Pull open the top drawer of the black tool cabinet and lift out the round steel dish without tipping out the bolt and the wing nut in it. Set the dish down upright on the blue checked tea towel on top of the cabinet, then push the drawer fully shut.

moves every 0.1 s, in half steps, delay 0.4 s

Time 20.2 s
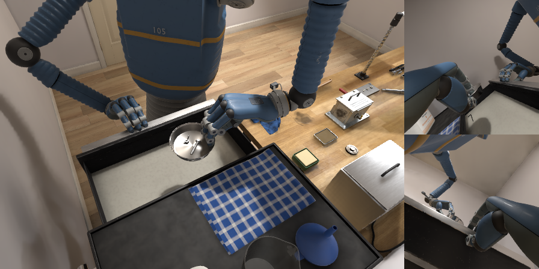C550 R443694424561511422507401491015t526552698i537593699m507594699r478593693e333637466 L513663391442579481577561517000t528437697i536408700m508417698r478412694e570527423

L596494432498484499500
L595496433496484498500t498471488r501506497
L592498436496484498500
L578512447497486496500e534540494
L558528459498488495500e526544488
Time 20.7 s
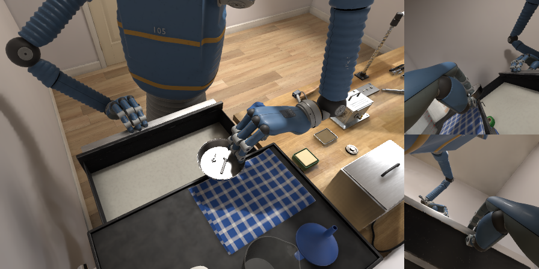C550 R443694425561511422508401491015t526552698i537593699m507594699r477593693e333637466 L535662375443579475574562526000t528437697i536408700m508417698r478412694e579531424

L534538477498492495500e516542486
L514540489498494495500e506538483
L501536498498496495500e501530485
L496528503500498496500e498526486
L498516504t497471488m500506496e499520488
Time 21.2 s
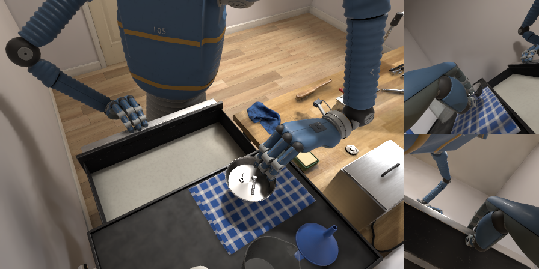C550 R443694425561511422508401491015t526552698i537593699m507594699r477593693e333637467 L555665361447580471573560533000t528437697i536408700m508417698r478412693e585538423

Le499514493
L500498504498498499500
L498496504
hold
L499496502t497478492i500515495m500505498r500504498
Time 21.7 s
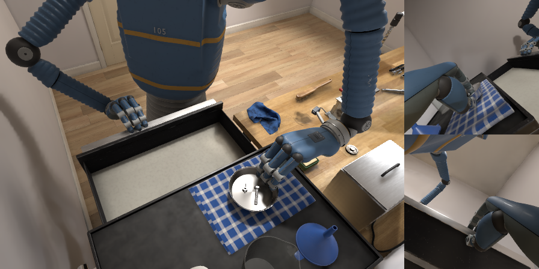C550 R443694424561511422508401491015t526552698i537593699m507594699r477593693e333637466 L557674360450582470574558535000t528437697i536408699m508417698r479412693e586544420

Rt501540485i500487496m500495499r501495498 L499494502t499493497i500505498m500502499r500501500
L501492503t500501500i500499500m500499500r500499500
L500488504t500502500i500498500m500498500r500498500
L502482505t500502500i500497500m500496500r500497500
L505470507t500503500i500496500m500495500r500496500
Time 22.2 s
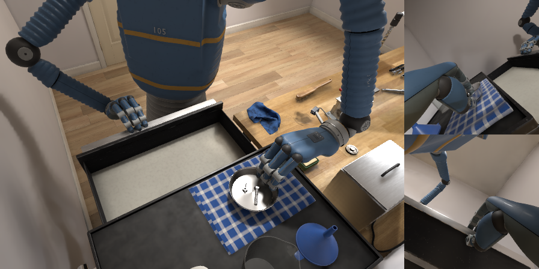C550 R443694425561511422507401491015t526552698i537593699m507594699r477593693e333637466 L557674360451582470574557535000t528437697i536408699m507417698r478412693e586544420

R499496502 L511454510t499512500i500487500m500484501r500487500
R506496487504500502500 L514440512501502498500t499521500i501481500m500479501r500483500
R518498469502500501500 L518430513t499524500i501478500m500474501r500477500
R535498439501500498500 L527422518t499517501i501488500m500482501r500485500
R548498417499500497500 L539416521r500490500e502454532
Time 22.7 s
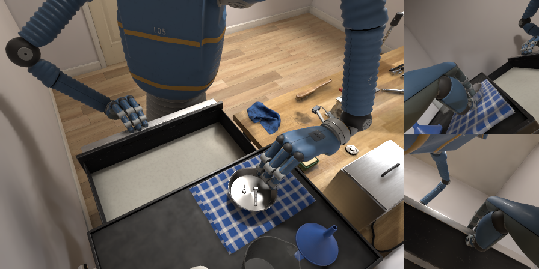C550 R443694424561511422507401491015t526553698i537594699m507594700r478593693e333637466 L557672360451582469574558535006t528441697i536405699m507413698r478408693e586542421

R559500400497500496500 L549414527
R561500394497500496500t502538485m500493498r501495498 L551414527t500501500
R562500392497500496500 L543428526
R561500394497500496500 L531446520
R561500394497502496500e576522477 L515468514
